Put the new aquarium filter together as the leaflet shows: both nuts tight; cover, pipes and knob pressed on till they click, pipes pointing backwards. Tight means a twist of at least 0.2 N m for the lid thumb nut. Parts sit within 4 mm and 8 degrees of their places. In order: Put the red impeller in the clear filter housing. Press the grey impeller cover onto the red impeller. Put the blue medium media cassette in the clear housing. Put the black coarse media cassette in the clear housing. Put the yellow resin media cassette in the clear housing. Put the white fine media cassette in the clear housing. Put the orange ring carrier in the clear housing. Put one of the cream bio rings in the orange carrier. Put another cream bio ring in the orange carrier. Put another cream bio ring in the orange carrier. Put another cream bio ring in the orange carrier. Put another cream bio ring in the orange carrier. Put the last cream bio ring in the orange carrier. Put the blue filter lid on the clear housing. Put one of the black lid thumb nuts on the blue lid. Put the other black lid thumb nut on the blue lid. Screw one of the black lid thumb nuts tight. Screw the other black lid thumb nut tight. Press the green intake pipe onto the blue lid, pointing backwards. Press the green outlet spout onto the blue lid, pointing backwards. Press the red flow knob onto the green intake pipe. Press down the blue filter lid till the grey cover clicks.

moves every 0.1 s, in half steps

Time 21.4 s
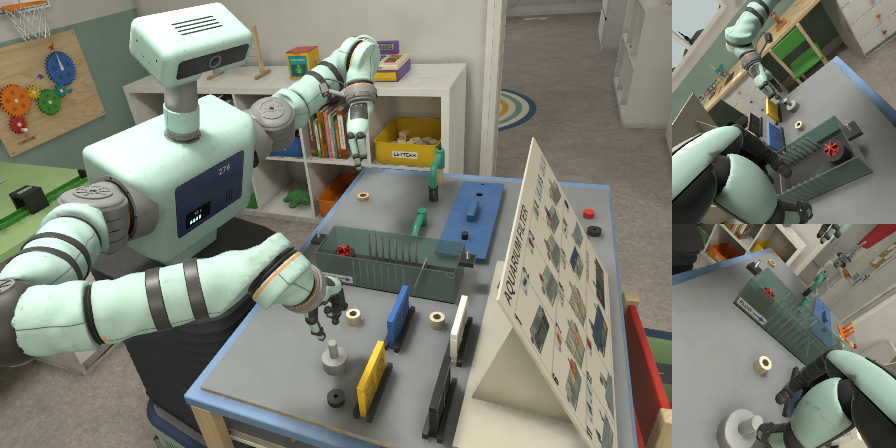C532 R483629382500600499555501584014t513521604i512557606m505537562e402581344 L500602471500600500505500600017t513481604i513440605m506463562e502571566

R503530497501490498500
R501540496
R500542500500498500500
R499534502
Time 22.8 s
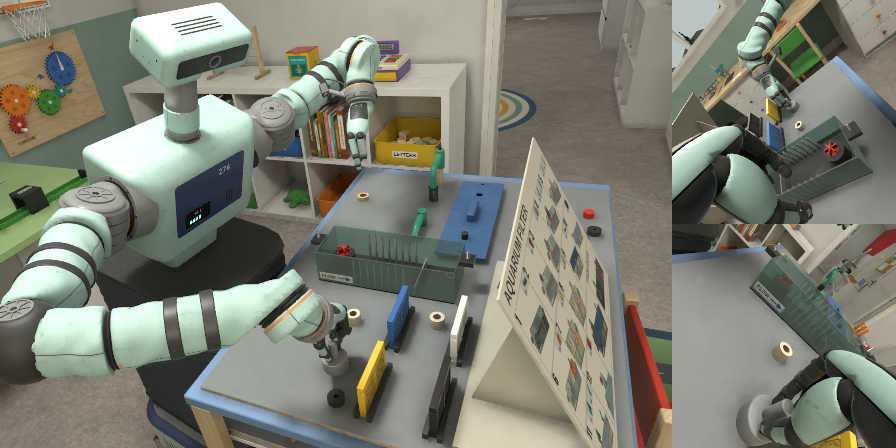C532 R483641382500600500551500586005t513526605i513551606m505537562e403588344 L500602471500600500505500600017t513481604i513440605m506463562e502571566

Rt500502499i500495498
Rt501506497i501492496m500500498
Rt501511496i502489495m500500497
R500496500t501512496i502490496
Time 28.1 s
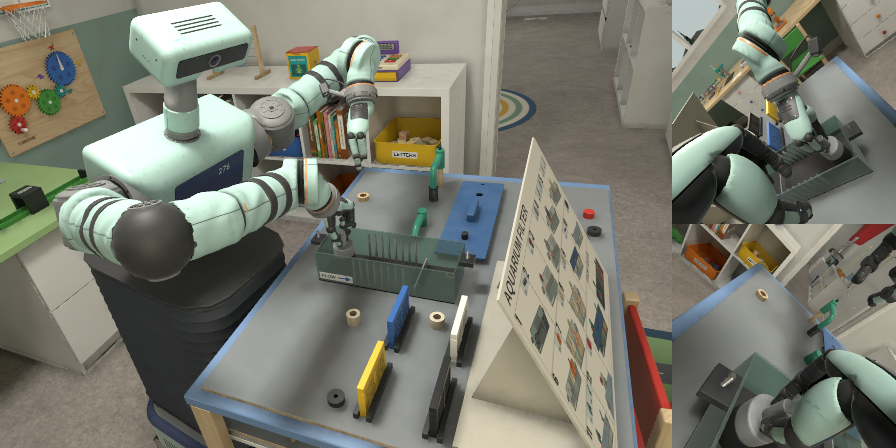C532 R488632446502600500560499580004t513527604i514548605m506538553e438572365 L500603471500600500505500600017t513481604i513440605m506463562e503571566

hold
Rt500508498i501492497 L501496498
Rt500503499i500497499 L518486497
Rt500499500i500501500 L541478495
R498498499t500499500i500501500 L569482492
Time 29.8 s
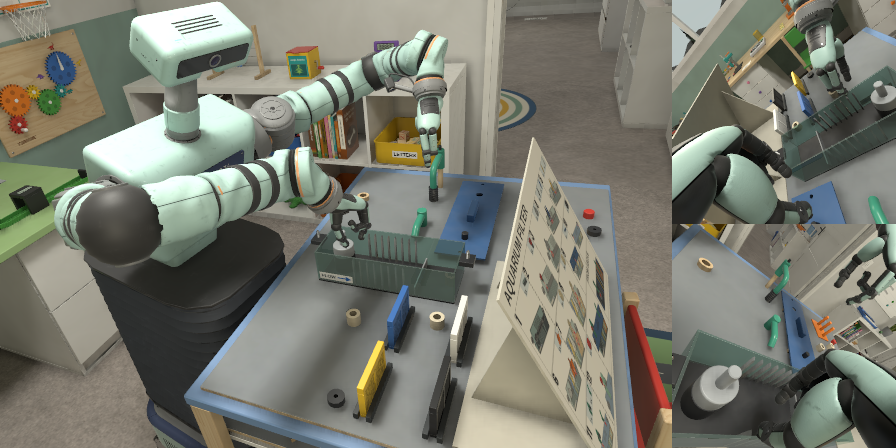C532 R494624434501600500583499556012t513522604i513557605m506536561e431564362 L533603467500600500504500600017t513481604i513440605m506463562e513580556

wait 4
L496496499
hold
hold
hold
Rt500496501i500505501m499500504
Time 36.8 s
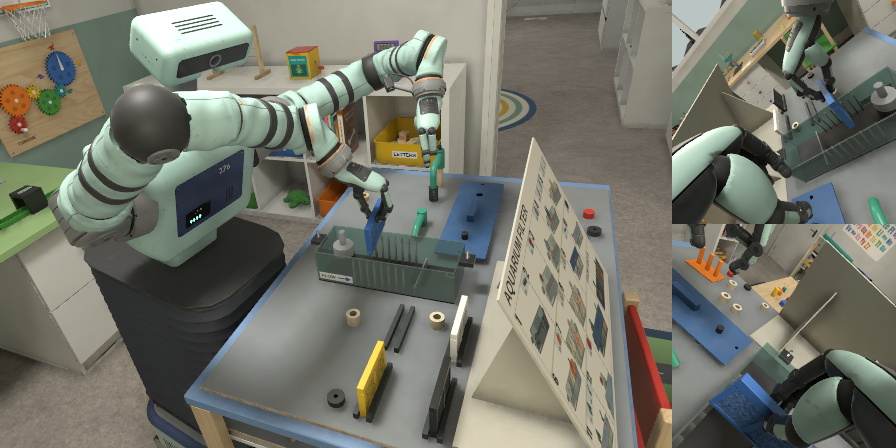C532 R505615438505599510593499462005t512529604i520547606m505548605e439544386 L533602467500600500504500600017t513481604i513440605m506463562e513580556

hold
hold
R498502499496504499500
R497508500491506498500
R497510500494504498500
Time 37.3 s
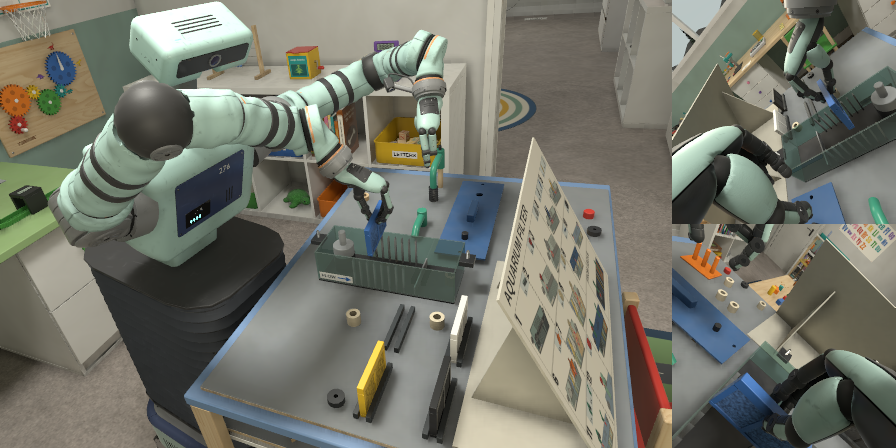C532 R505616438505600506592498460005t512529604i520547606m505548605e439544388 L533602467500600500504500600017t513481604i513440605m506463562e513580556

R497512497
R495514496
R495514496497500500500
R497514503492500504500
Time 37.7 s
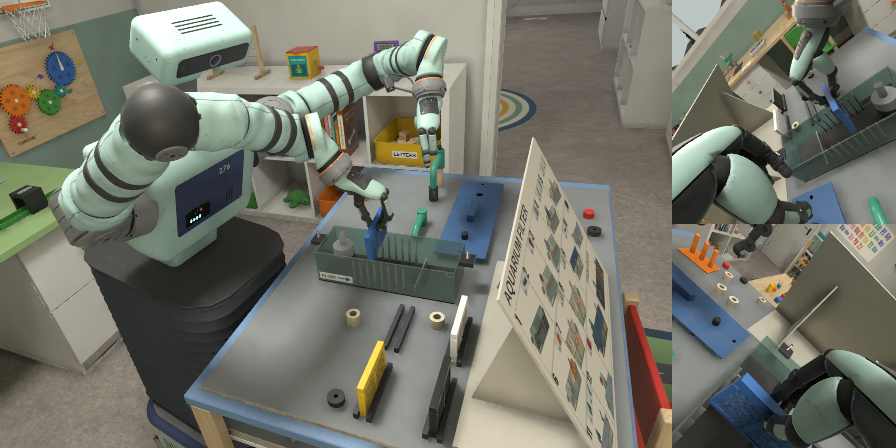C532 R505619437506600505591497460005t512529604i520547606m505548605e441545389 L533602467500600500504500600017t513481604i513440605m506463562e513580556

R499514507488500505500
R501522508489500504500
R499532507492500504500
R499540504495500503500
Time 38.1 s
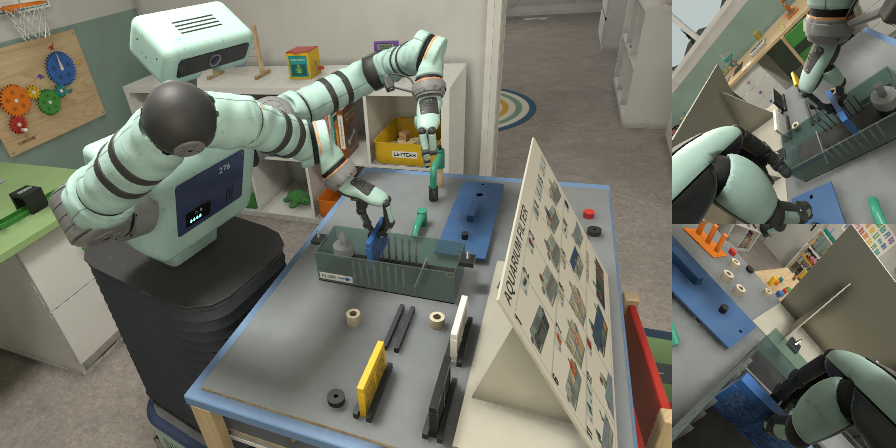C532 R505625439502600497592497460005t512529604i520547606m505548605e445547394 L533602467500600500504500600017t513481604i513440605m506463562e513580556

R497546500497500500500
R497540500
R497526500
R496510499t503513496i498491496
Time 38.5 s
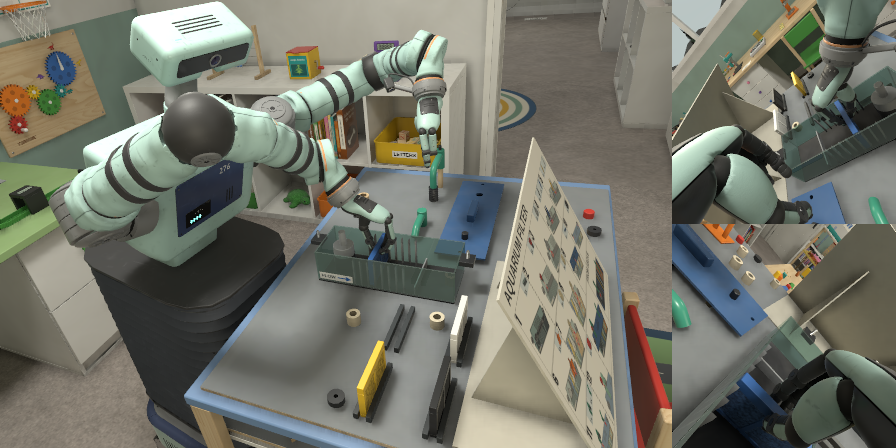C532 R505634439502600495592497460005t512529604i520547606m505548605e449551396 L533602467500600500504500600017t513481604i513440605m506463562e513580556

hold
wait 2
Rt501507498i500495498m500497499
R498496499t500500499i500500501m500499500
R498494499t500499500i500501500m500501500
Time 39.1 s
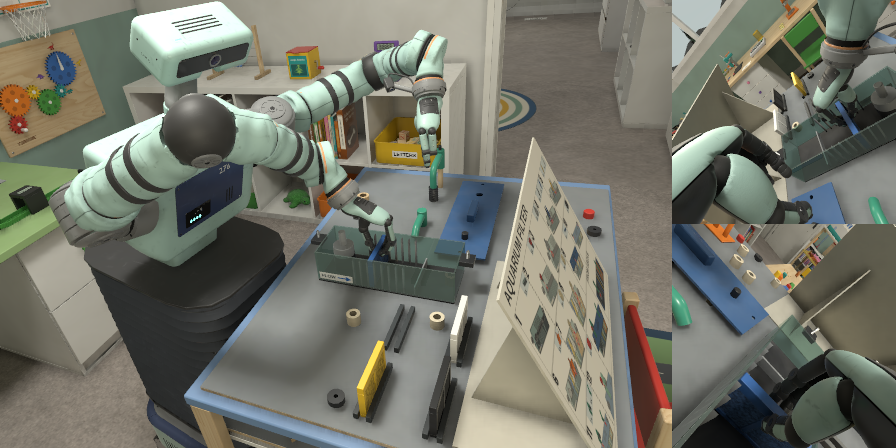C532 R505634439502600495592497460007t512528604i520548607m505548606e449552396 L533602467500600500504500600017t513481604i513440605m506463562e513580556

R497494500t500499500i499502500m500502500
R497494500t500499500i499502499m500503500
R497490500t500498500i500503500m500503500
R497472497t500496500i500506500m500504500
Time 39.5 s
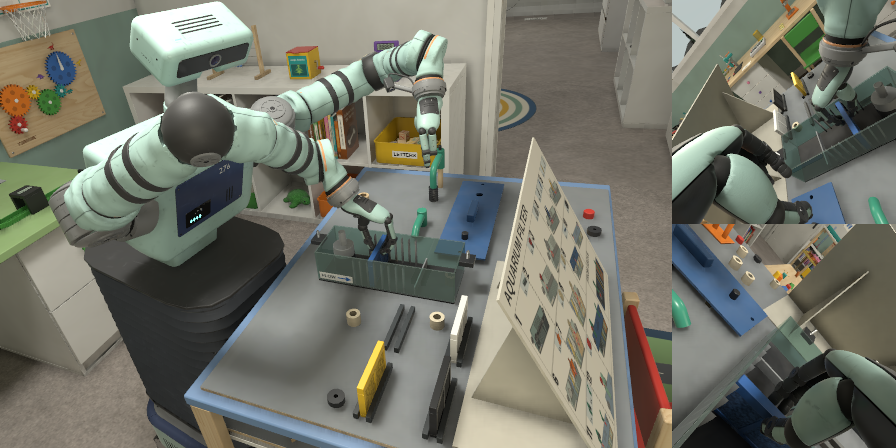C532 R505633439502600495592497460012t512526604i519550606m505551606e448551396 L533602467500600500504500600017t513481604i513440605m506463562e513580556

R499456489t500497500
R507458451t500499500i500503499
R515468413503500500500i501501499m500501500
R519478390
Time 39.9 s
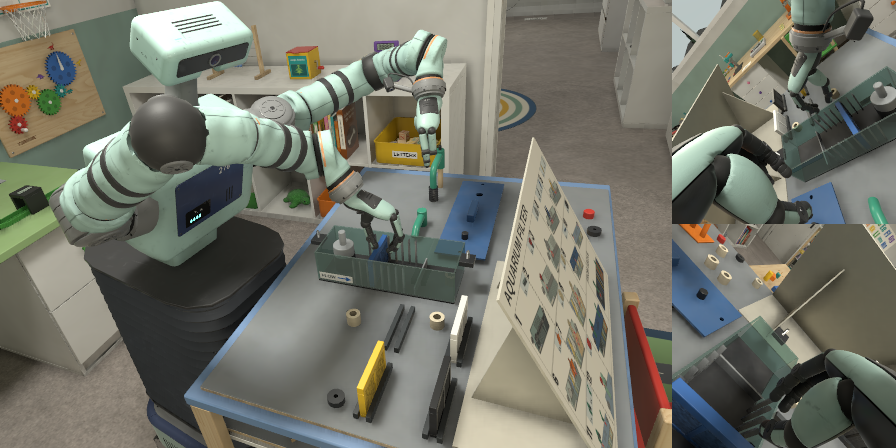C532 R508625425502600497592497460017t512524604i520554605m505554606e442549387 L533602467500600500504500600017t513481604i513440605m506463562e513580556

R520484386502498501500
R520488386
R518488388502500501500
R518488388
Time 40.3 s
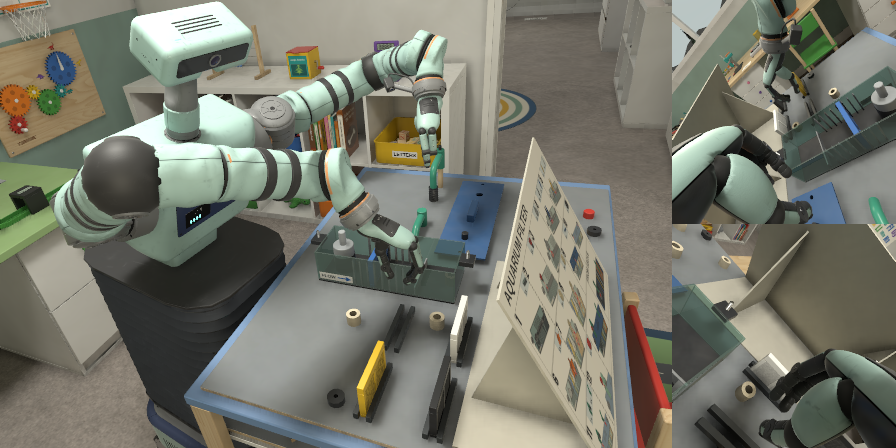C532 R512623403500600498592499461017t512524604i520554605m505554606e433554370 L533602467500600500504500600017t513481604i513440605m506463562e513580556

R518490388501500498500
R518494388501498498500e472528461
R520496386
R518496388500500500500
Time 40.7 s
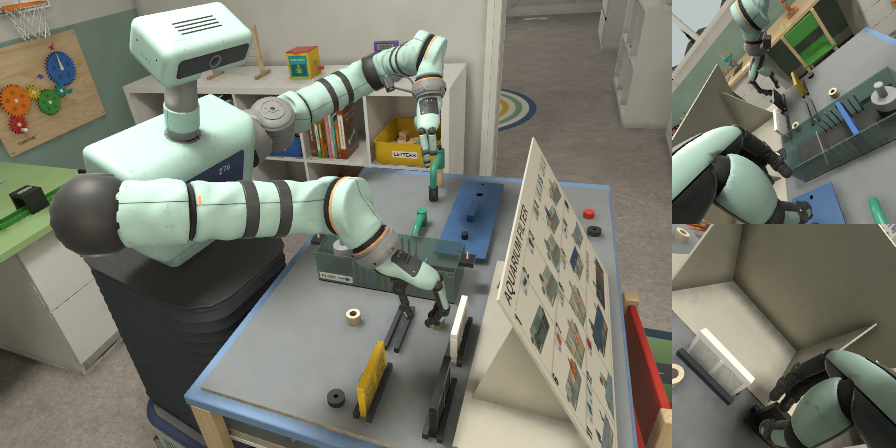C532 R517622378500600499592499462017t512524604i520554605m505554606e427560361 L533602467500600500504500600017t513481604i513440605m506463562e513580556

R518498395502500501500
R512504417
R508508444
R503506474
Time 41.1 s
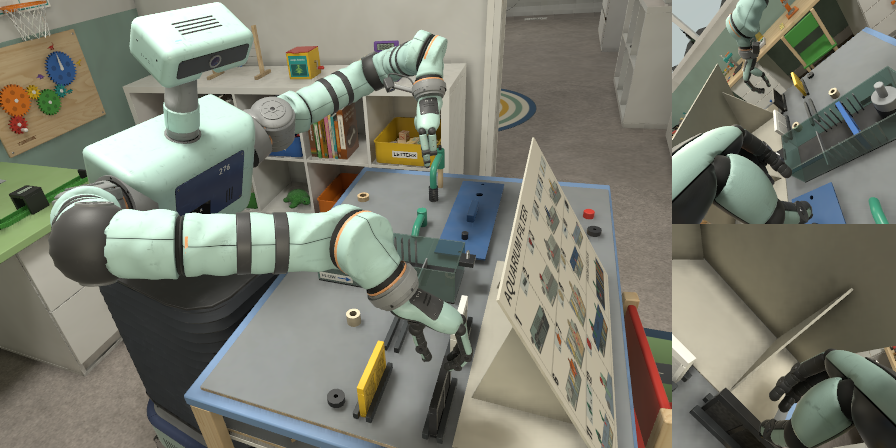C532 R521624358499600500592501462017t512524604i520554605m505554606e426566357 L533602467500600500504500600017t513481604i513440605m506463562e513580556

R499500494
hold
hold
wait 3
R497496503
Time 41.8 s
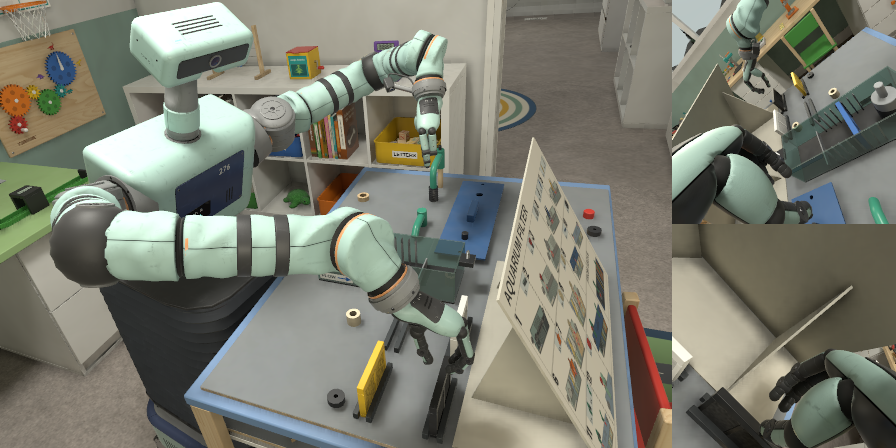C532 R521624358500600500592500462017t512524604i520554605m505554606e426567357 L533602467500600500504500600017t513481604i513440605m506463562e513580556

hold
hold
hold
R497524500501498498500t500498500i500502500m500502500
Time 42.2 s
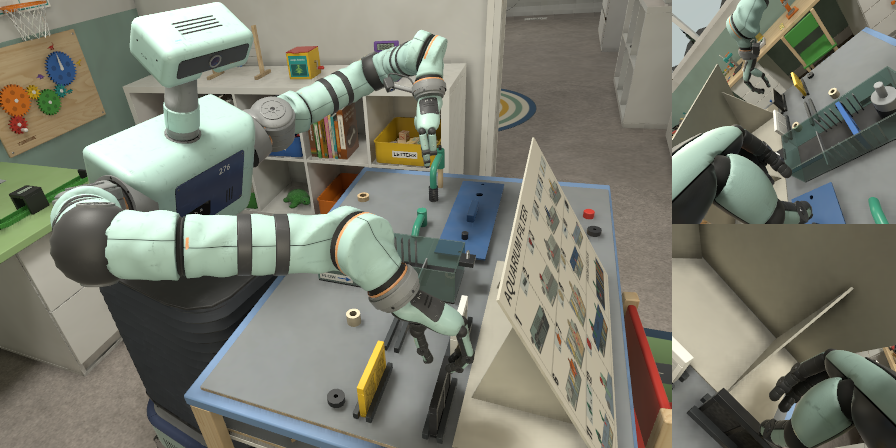C532 R521625358500600500592500462017t512524604i520554605m505554606e426567357 L533602467500600500504500600017t513481604i513440605m506463562e513580556

R497548500
R498548499
R499536502
R497520503
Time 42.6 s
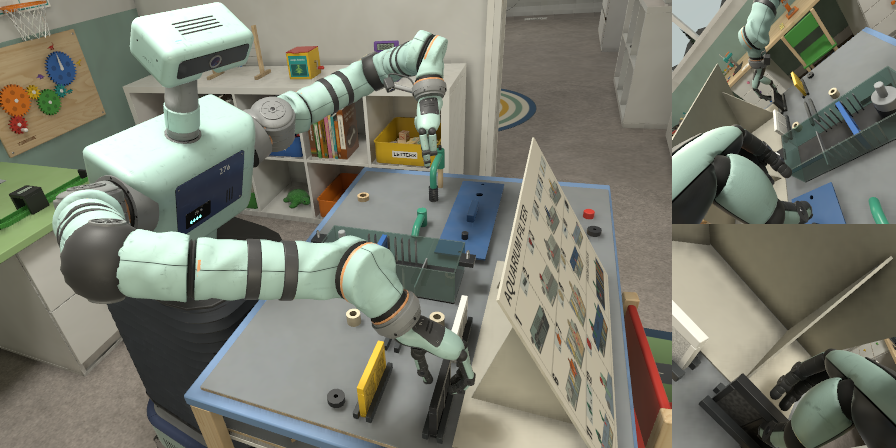C532 R521634358500600500593500463021t512523604i520556605m505556606e427572356 L533602467500600500504500600017t513481604i513440605m506463562e513580556

hold
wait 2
Rt501503500i500498500m500497500
Rt501505500i500496500m500494500
hold
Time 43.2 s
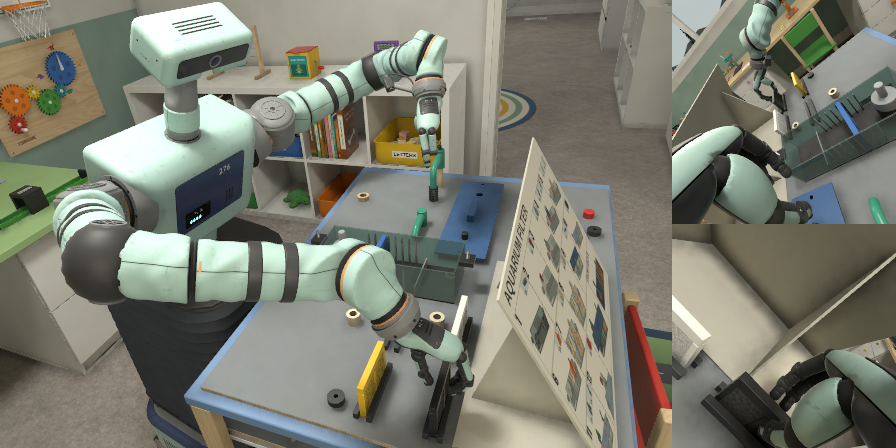C532 R521635358500600500593500463017t513525604i520555605m505553606e427572356 L533602467500600500504500600017t513481604i513440605m506463562e513580556

Rt500505500i500496500m500494499
Rt500504500i500496500m500494499
Rt500504500i500496500m500495500
Rt500499500i500496500m500501500
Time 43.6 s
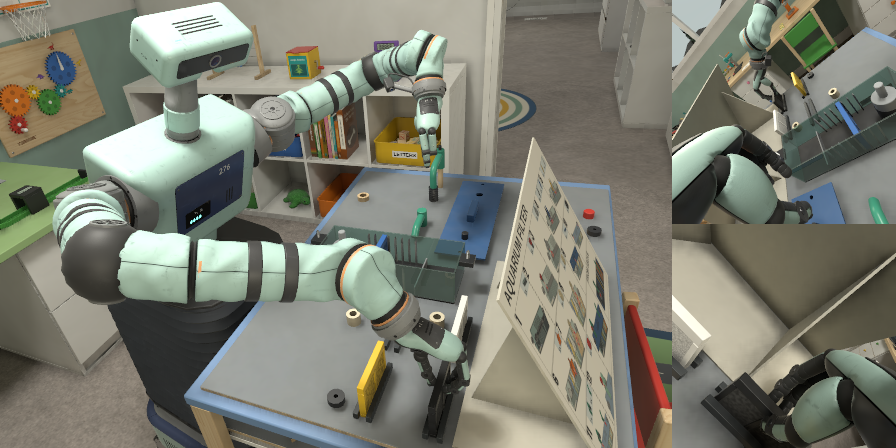C532 R521635358500600500593500463009t513528605i520551605m505548605e427572356 L533602467500600500504500600017t513481604i513440605m506463562e513580556

Ri500496500m500501499
Ri500495500m500501499
Rt500505499i499500500m500498500
Rt501511497i499498499m500495499
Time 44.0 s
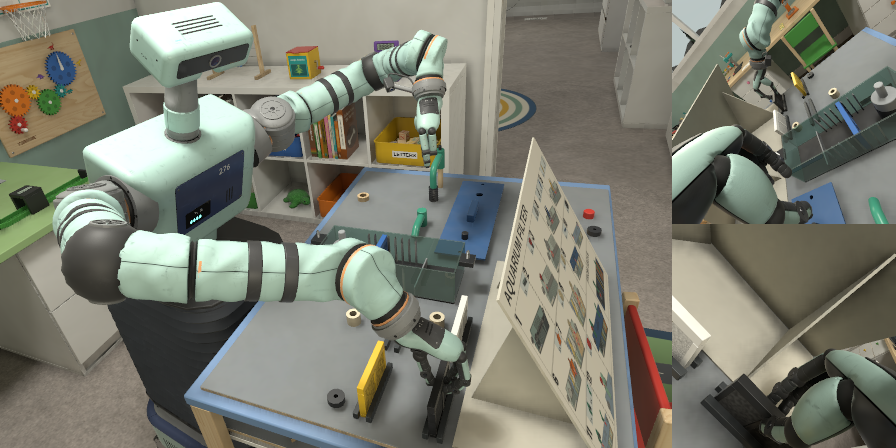C532 R521635358500600500593500463009t513526605i521547606m505549605e427572356 L533602467500600500504500600017t513481604i513440605m506463562e513580556

Rt501516495i498496497m500493497
Ri499494497m499493497
R497494500
R497486500i499494498m499493497e506496505
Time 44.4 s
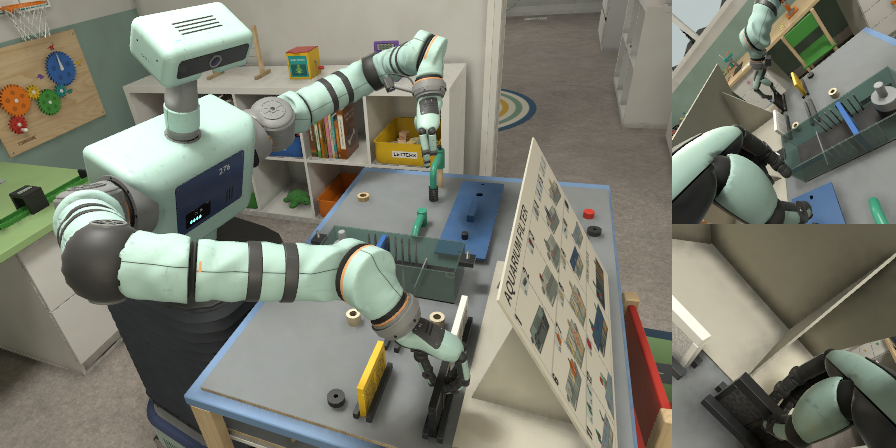C532 R521635358500600500593500463005t513530604i520548605m505548605e427572356 L533602467500600500504500600017t513481604i513440605m506463562e513580556

R497468500e502484507
R495446506
R491422524
R485406542501500498500
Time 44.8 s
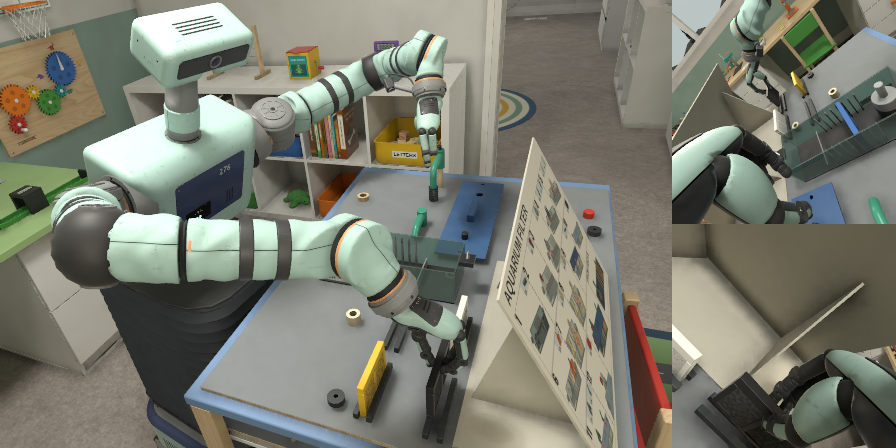C532 R521627360500600500593500462005t513530604i520548605m505547605e425566357 L533602467500600500504500600017t513481604i513440605m506463562e513580556

R478416567503500500500
R471434591503500500500
R469454602504500498500
R467470608e504460527
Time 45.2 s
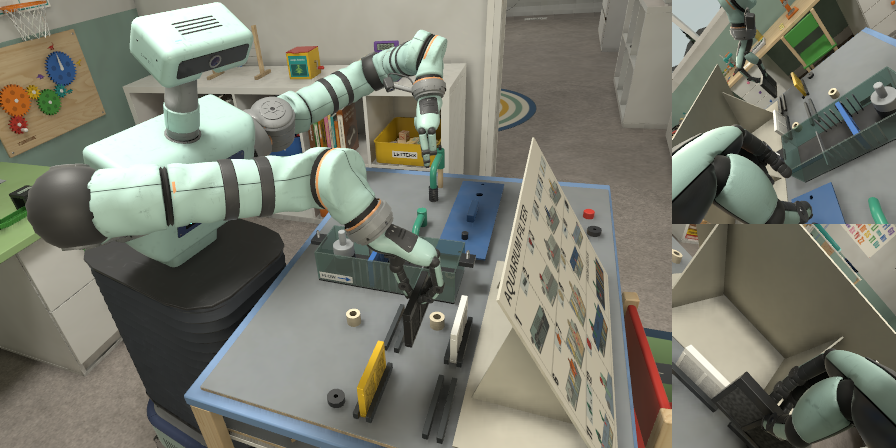C532 R515610379502600502593499462005t513530604i520548605m505547605e422556361 L533602467500600500504500600017t513481604i513440605m506463562e513580556

R467482611504500501500e511464530
R466488612506500499500e516466534
R466494612
R466498612506500499500
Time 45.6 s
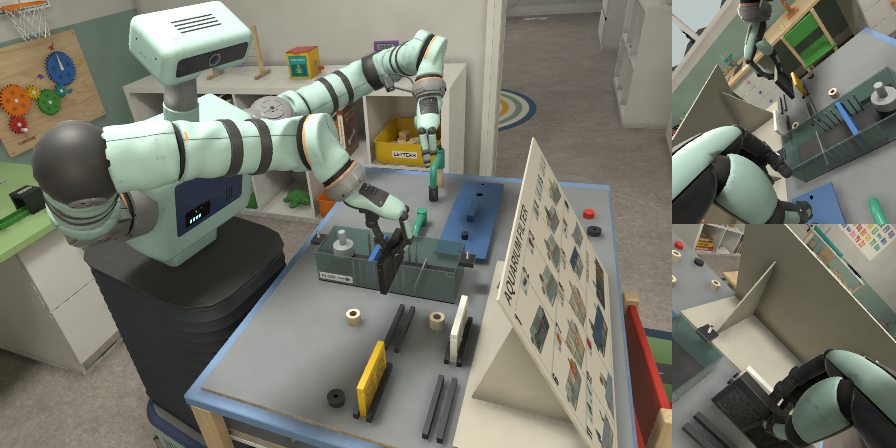C532 R508607404503600505593499462005t513530604i520548605m505547605e425546369 L533602467500600500504500600017t513481604i513440605m506463562e513580556

R467502611506498499500
R466506610504498498500
R467510608504500498500
R468514601506500499500
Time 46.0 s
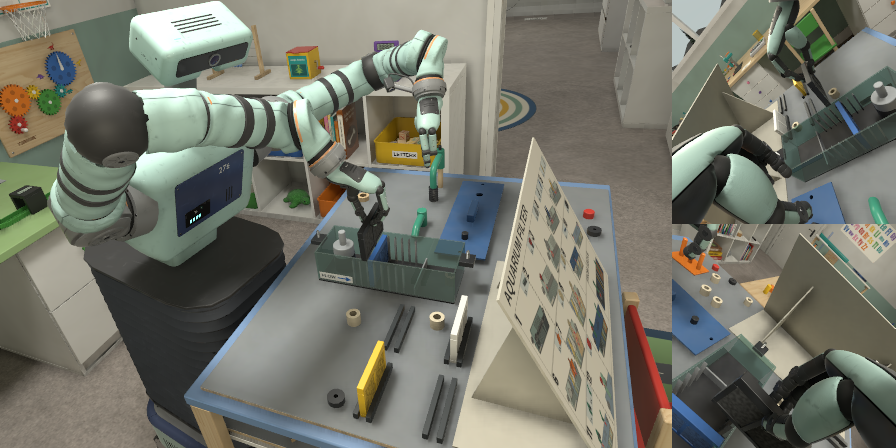C532 R502609428504600508593499462005t513530604i520548605m505547605e431540381 L533602467500600500504500600017t513481604i513440605m506463562e513580556

R474522578
R484526547
R490516521
R495504503
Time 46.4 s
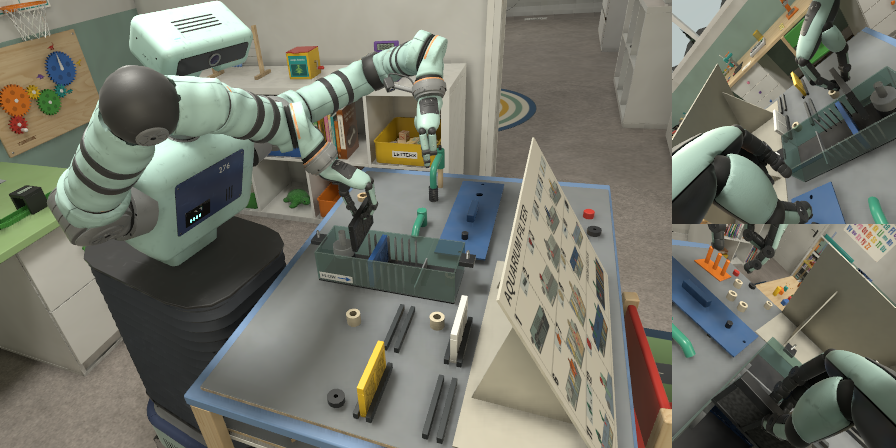C532 R498614441504599509593500463005t513530604i520548605m505547605e436539389 L533603467500600500504500600017t513481604i513440605m506463562e513580556

R497498497501500498500
hold
R497496500
hold
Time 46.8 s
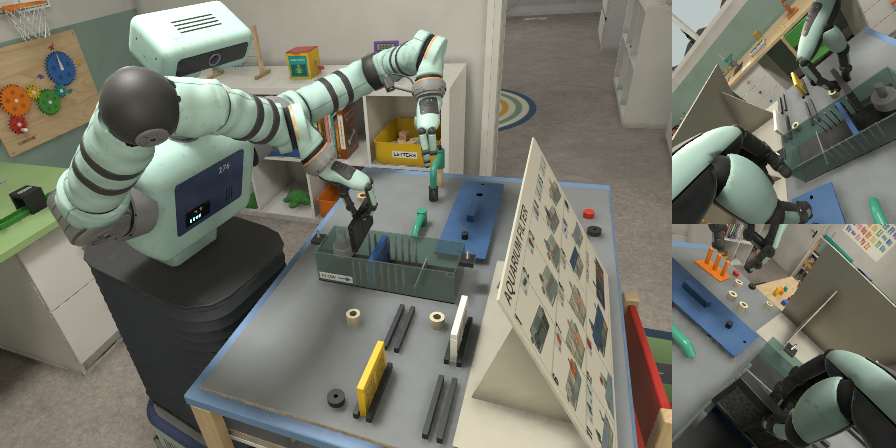C532 R498615441505599510593499463005t513530604i520548605m505547605e436540388 L533602467500600500504500600017t513481604i513440605m506463562e513580556

R498504499498496499500
R498510499
R497512497497498500500
R497510495
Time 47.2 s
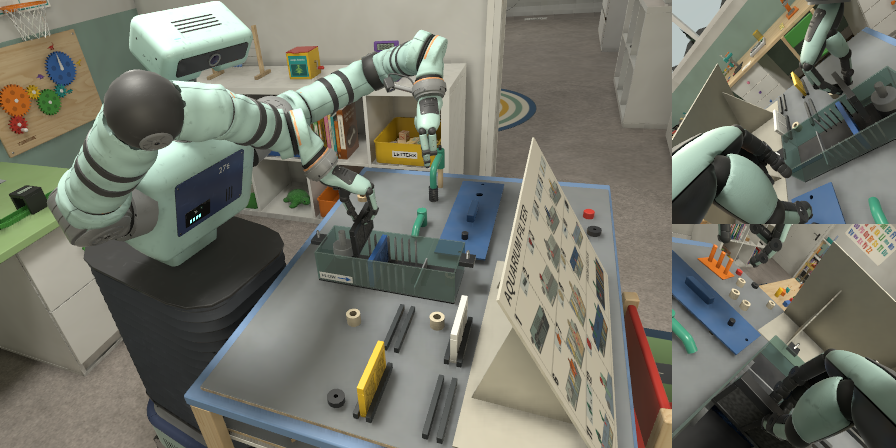C532 R498617440505600508593499465005t513530604i520548605m505547605e437541388 L533602467500600500504500600017t513481604i513440605m506463562e513580556

R495512496
R497514500497500500500
R501514506492500504500
R501514508488500505500
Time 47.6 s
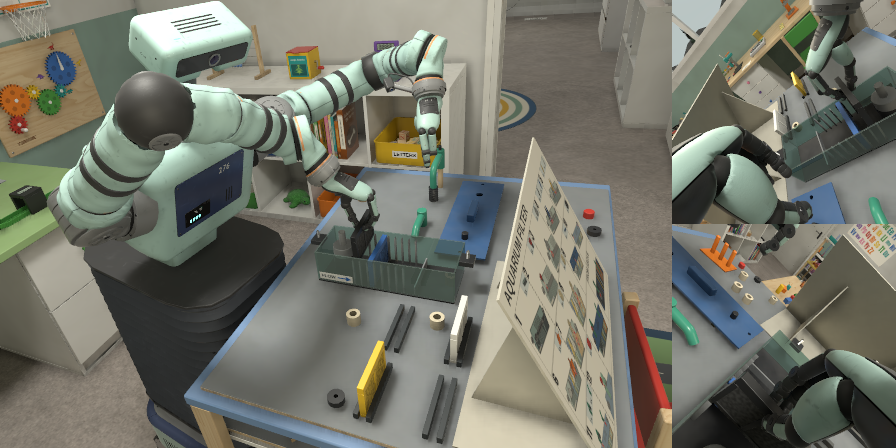C532 R498621440503600504594499465005t513530604i520548605m505547605e439542390 L533602467500600500504500600017t513481604i513440605m506463562e513580556

R501522508489500504500
R499532507493500502500m500492496
R497540503
R497544500
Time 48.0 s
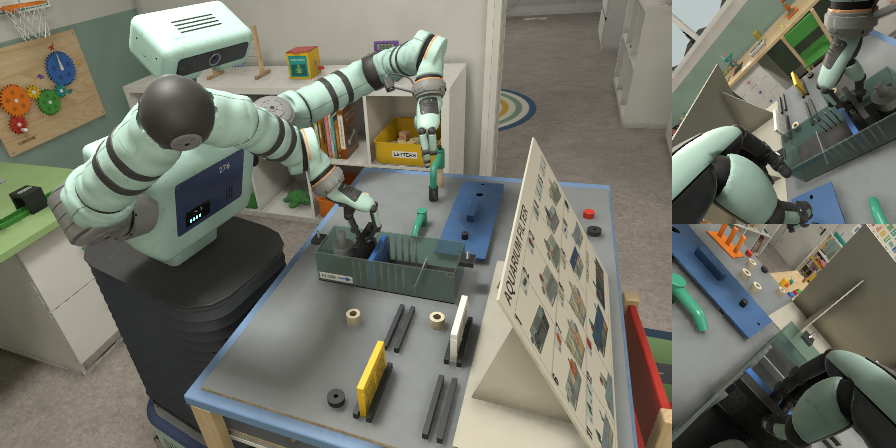C532 R499629442501600499594499465005t513530604i520548605m506547605e444545395 L533602467500600500504500600017t513481604i513440605m506463562e513580556

R498536499
R498524499e512514507
R497510500e506506505
R494506501499500502500
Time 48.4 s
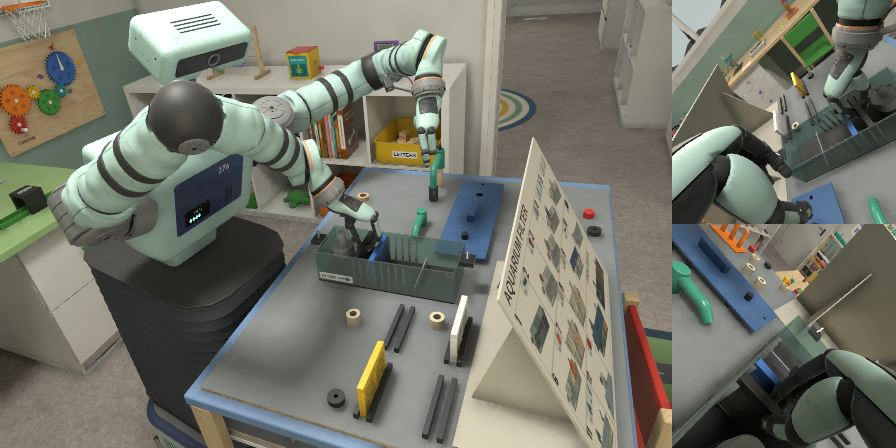C532 R499633442502600499594498465005t513529604i520547605m506547605e446547396 L532602467500600500504500600017t513481604i513440605m506463562e513580556

hold
hold
Rt500510497i499496499m499495498
R498502499t500503499i500499499m500498499
R498500499t500499500i500501500m500501500
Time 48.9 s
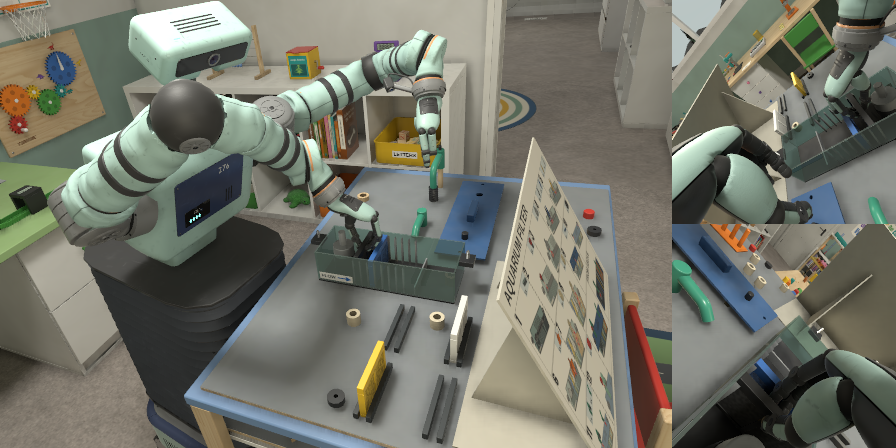C532 R499633442501600498594498465006t513528604i520548605m506546605e446547397 L533602467500600500504500600017t513481604i513440605m506463562e513580556

R497500497502500501500t500499500m500502500
R496498499t500499500i500502500m500503500
R497494497t500498500i500502500m500503500
R498478490m500503500
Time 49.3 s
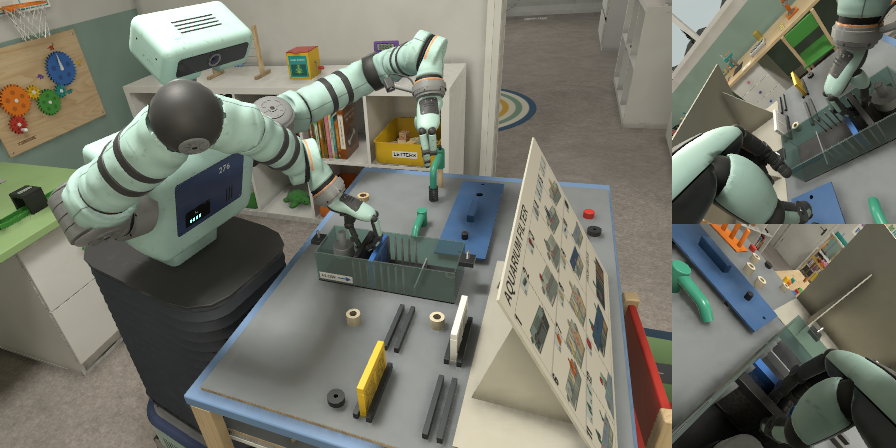C532 R499633441501600499594499465011t513526605i520550605m506549605e446547396 L533603467500600500504500600017t513481604i513440605m506463562e513580556

R498460477t500499500
R498460441t500501500i500501500m500502500
R496470402t500501500i500501500m500502500
R495480384502502501500
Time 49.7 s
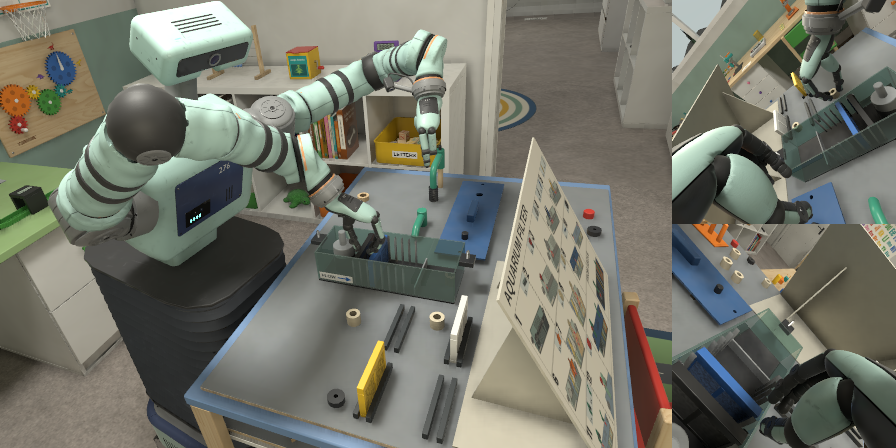C532 R499625425501600499594499465012t513527605i520551605m506551605e438544385 L533602467500600500504500600017t513481604i513440605m506463562e513580556

R496486380
R496488380
R495490381500502500500
R497492382
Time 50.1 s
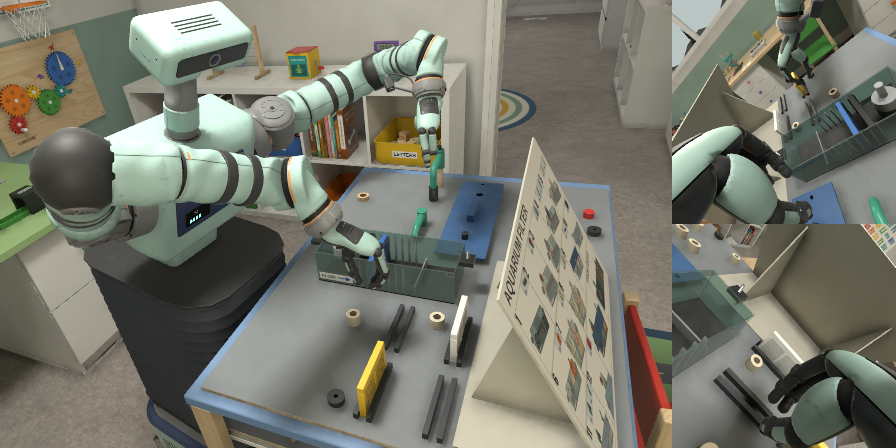C532 R498624399500600500593500464012t513527605i520551605m506552605e423549366 L533602467500600500504500600017t513481604i513440605m506463562e513580556

R498492381500502500500
R498496381
R496500387500502500500e459524468
R495506412e474522478
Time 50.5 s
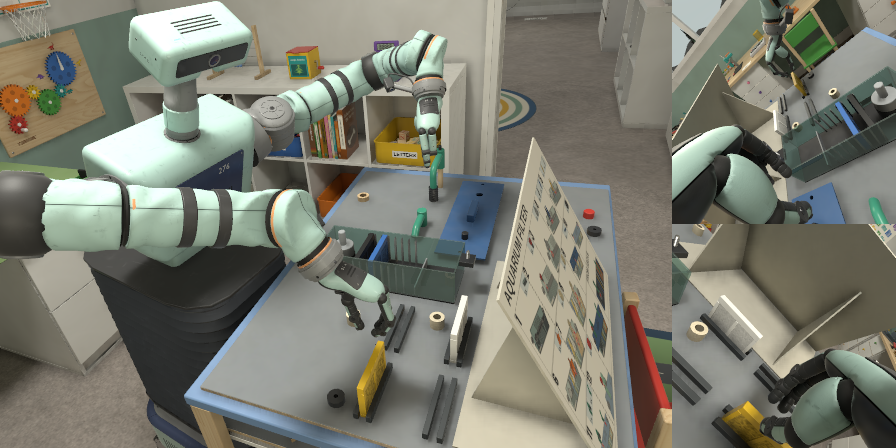C532 R498624373500600501593501463012t513527605i520551605m506552605e411555356 L533602467500600500504500600017t513481604i513440605m506463562e513580556

R498510441e489520485
R499506470499500502500e498512493
hold
hold
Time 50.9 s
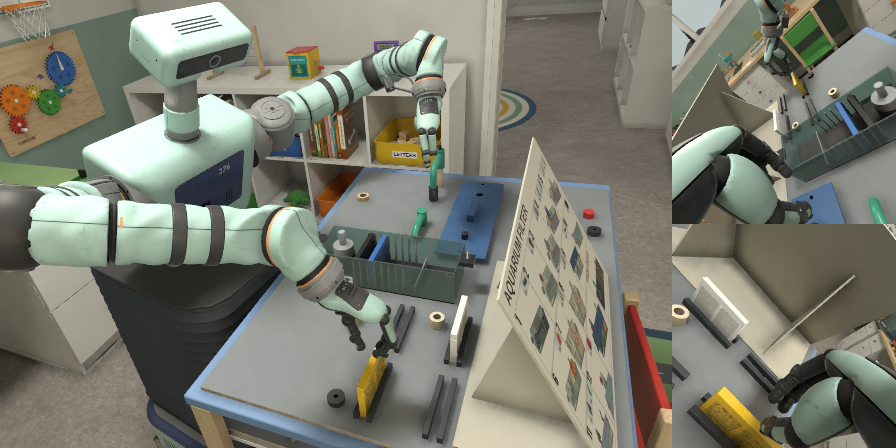C532 R498625367499600501593501463012t513527605i520551605m506552605e409557353 L533602467500600500504500600017t513481604i513440605m506463562e513580556

hold
R496520502498502499500t500497500i500503501m499503501
R496544505500502497500t500496500i500505501m499504501
R497544503i500504500
